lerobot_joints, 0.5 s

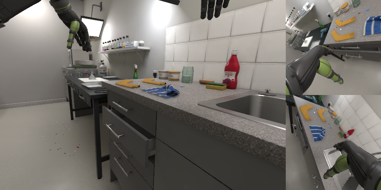R joints 91 69 -53 113 -100 98 -141, 439 -331 1180, 0 0 -100, 100 0 0, 96, tips 15 -12 123, 21 106 124, 4 106 125, -13 107 122, -28 104 102. L joints 78 27 -50 91 47 -100 44, 583 141 1108, 0 0 -100, -100 0 0, 96, tips 15 12 123, 21 -106 124, 4 -106 125, -13 -107 122, -28 -104 102. Torso joints 429. Base. Camera 53 -294 1052, 94 28 -22, 29 -96 2
{"right_j1.pos": 91.4, "right_j2.pos": 69.1, "right_j3.pos": -52.5, "right_j4.pos": 112.7, "right_j5.pos": -99.7, "right_j6.pos": 98.0, "right_j7.pos": -141.1, "right_grip.pos": 100, "right_thumb_x.pos": 14.9, "right_thumb_y.pos": -12.0, "right_thumb_z.pos": 123.1, "right_index_x.pos": 21.1, "right_index_y.pos": 105.6, "right_index_z.pos": 124.2, "right_middle_x.pos": 3.9, "right_middle_y.pos": 106.3, "right_middle_z.pos": 125.3, "right_ring_x.pos": -12.6, "right_ring_y.pos": 106.7, "right_ring_z.pos": 121.6, "right_little_x.pos": -28.2, "right_little_y.pos": 104.4, "right_little_z.pos": 102.2, "left_j1.pos": 78.3, "left_j2.pos": 27.2, "left_j3.pos": -49.8, "left_j4.pos": 90.6, "left_j5.pos": 47.5, "left_j6.pos": -99.9, "left_j7.pos": 44.1, "left_grip.pos": 100, "left_thumb_x.pos": 15.0, "left_thumb_y.pos": 12.0, "left_thumb_z.pos": 123.1, "left_index_x.pos": 21.1, "left_index_y.pos": -105.6, "left_index_z.pos": 124.2, "left_middle_x.pos": 4.0, "left_middle_y.pos": -106.2, "left_middle_z.pos": 125.3, "left_ring_x.pos": -12.6, "left_ring_y.pos": -106.9, "left_ring_z.pos": 121.5, "left_little_x.pos": -28.2, "left_little_y.pos": -104.4, "left_little_z.pos": 102.2, "t1.pos": 429.0, "forward.pos": 0.0, "left.pos": 0.0, "turn_left.pos": 0.0}

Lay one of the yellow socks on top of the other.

{"right_j1.pos": 91.4, "right_j2.pos": 69.0, "right_j3.pos": -52.6, "right_j4.pos": 112.6, "right_j5.pos": -99.8, "right_j6.pos": 98.0, "right_j7.pos": -141.2, "right_grip.pos": 100, "right_thumb_x.pos": 14.9, "right_thumb_y.pos": -12.0, "right_thumb_z.pos": 123.1, "right_index_x.pos": 21.1, "right_index_y.pos": 105.6, "right_index_z.pos": 124.3, "right_middle_x.pos": 3.9, "right_middle_y.pos": 106.3, "right_middle_z.pos": 125.3, "right_ring_x.pos": -12.6, "right_ring_y.pos": 106.7, "right_ring_z.pos": 121.6, "right_little_x.pos": -28.2, "right_little_y.pos": 104.3, "right_little_z.pos": 102.2, "left_j1.pos": 78.3, "left_j2.pos": 27.1, "left_j3.pos": -49.8, "left_j4.pos": 90.5, "left_j5.pos": 47.5, "left_j6.pos": -99.9, "left_j7.pos": 44.1, "left_grip.pos": 100, "left_thumb_x.pos": 15.0, "left_thumb_y.pos": 12.0, "left_thumb_z.pos": 123.1, "left_index_x.pos": 21.1, "left_index_y.pos": -105.6, "left_index_z.pos": 124.2, "left_middle_x.pos": 4.0, "left_middle_y.pos": -106.2, "left_middle_z.pos": 125.3, "left_ring_x.pos": -12.6, "left_ring_y.pos": -106.9, "left_ring_z.pos": 121.5, "left_little_x.pos": -28.2, "left_little_y.pos": -104.3, "left_little_z.pos": 102.2, "t1.pos": 429.0, "forward.pos": 72.5, "left.pos": 67.6, "turn_left.pos": -6.3}
